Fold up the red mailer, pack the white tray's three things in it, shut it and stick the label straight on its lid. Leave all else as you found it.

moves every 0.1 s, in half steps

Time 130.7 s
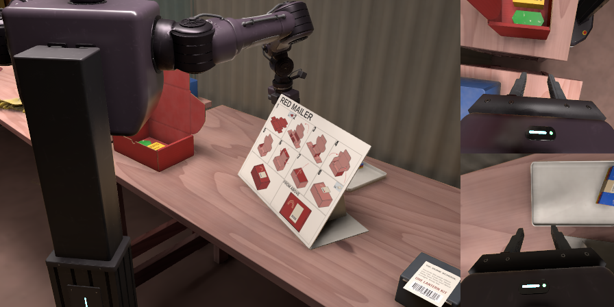C527 R555654615513599511561500421057e543553539 L378647640526594478434500425043e354554581

R586516442500512500500
R583518440500512500500
R580518439501512497500
R580518439499512498500
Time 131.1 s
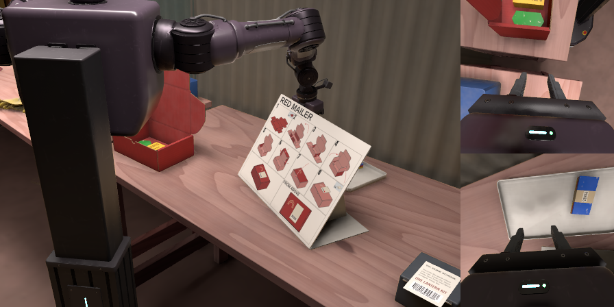C527 R574658602514598509553500415057e549556530 L379647640526594478434500425043e355554581

R581518440500514500500
R581518440500514500500e507528482
R580518439500512500500
R578516439500512500500
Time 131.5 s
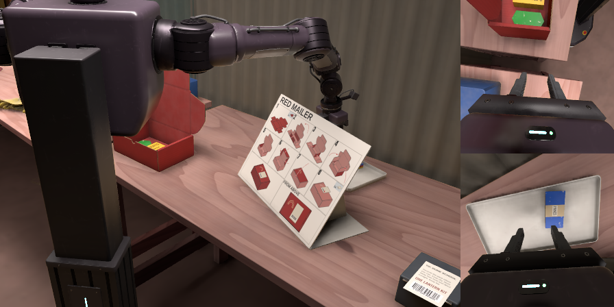C527 R593663589515599508545500410057e552561524 L379647640526594478434500425043e355554581

R560510454501508497500
R535506471501506497500
R513502485
hold
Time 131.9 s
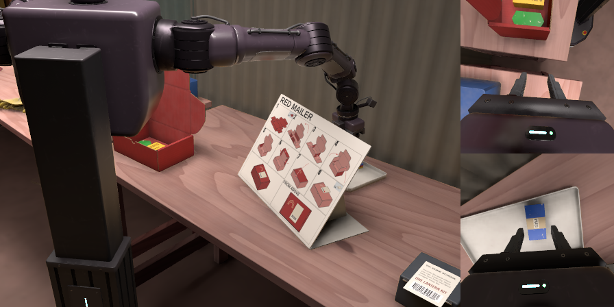C527 R603665582516598507540500408057e552563522 L379647640526594478434500425043e355554581

hold
hold
R501524502500500500510
R503548507
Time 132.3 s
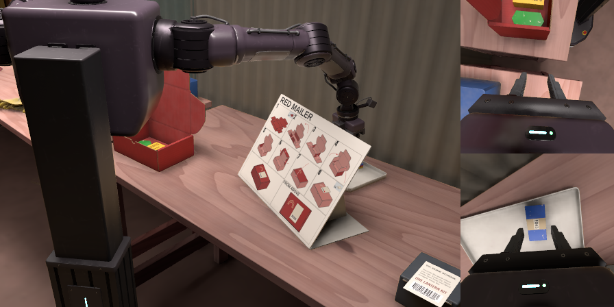C527 R603668583516598507540500408057e551564524 L378647640526594478434500425043e355554581

R501552506
R499542503500498500500
R497532497
R496524495
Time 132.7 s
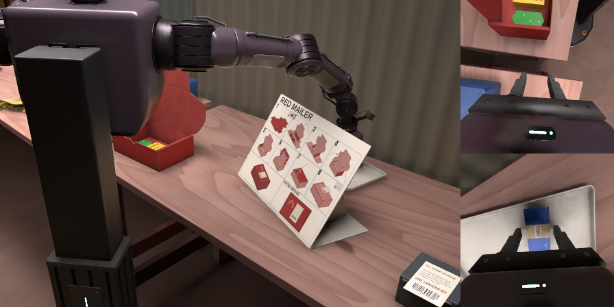C527 R604678584515599507541500409067e547572530 L379647640526594477434500425043e355554581

R498512495
hold
hold
hold
R495496498500500500497
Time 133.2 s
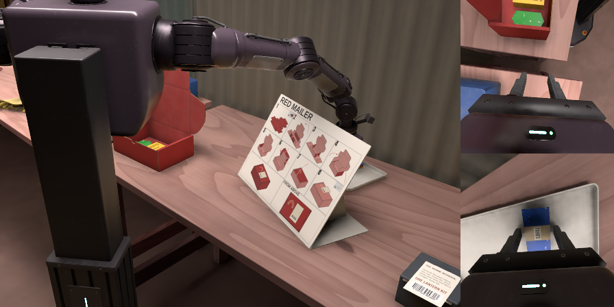C527 R604680584515599507541500409067e546574531 L379647640526594478434500425043e355554581

hold
hold
hold
R498496496499500498497
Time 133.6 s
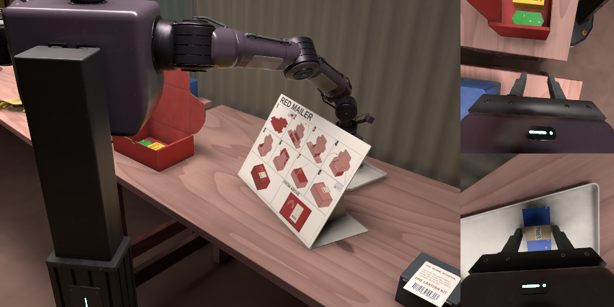C527 R604680584515599507541500409064e546574531 L379647640526594478434500425043e355554581

hold
R496496495500500500497
hold
R496496495500500500497
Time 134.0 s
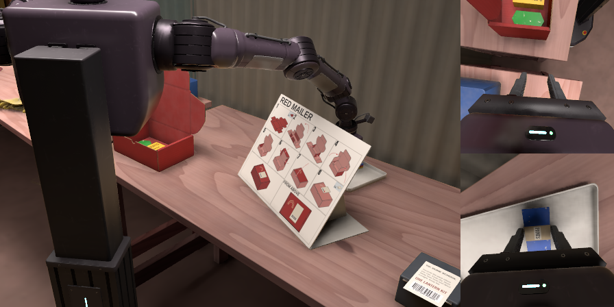C527 R604680584516599507541500409058e546574531 L378647640526594478434500425043e355554581

hold
R497496497502500499497
hold
R497496497500500500497
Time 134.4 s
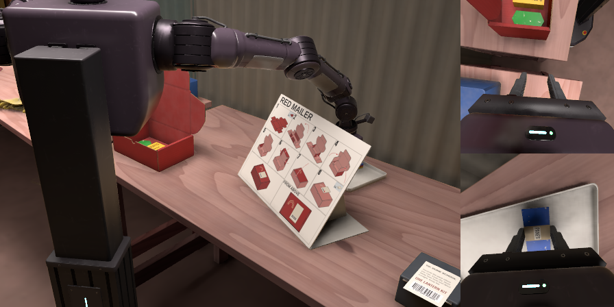C527 R604680584516598507541500409052e547573530 L378647640526594478434500425043e355554581

hold
R495498498500500500497
hold
hold
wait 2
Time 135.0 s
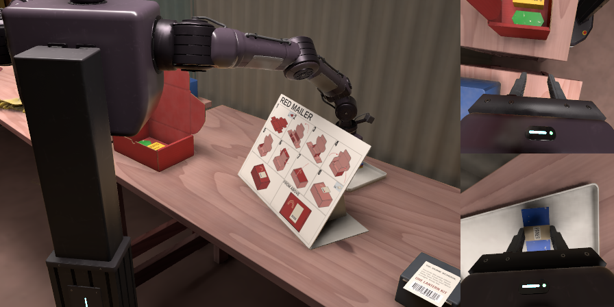C527 R604680584516598507541500409050e546573531 L378647640526594478434500425043e355554581

R496450495
R490406498
R470400511500498500500
R447420528500494500500
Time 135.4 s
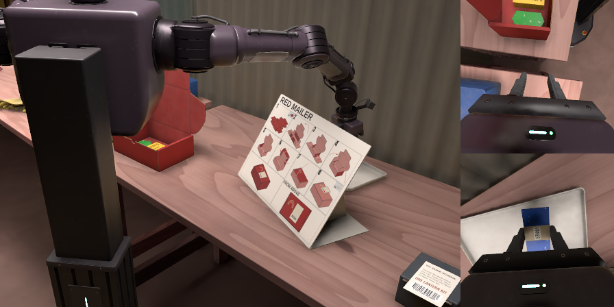C527 R601666585516598507542500409050e551563524 L379647640526594477434500425043e355554581

R426446546500490500500
R414470553500488500500
R408482558500488500500e483486536 Le511506504
R408482558500488500500
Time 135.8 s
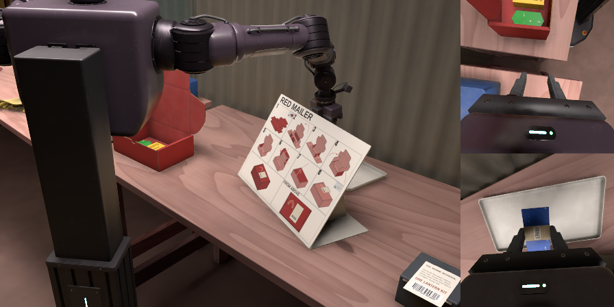C527 R584658597515598509549500413050e551558526 L378647640526594477434500425043e355554581

R407480556500486500500
R409480556500486500500
R409480556500488500500
R408480554500488500500
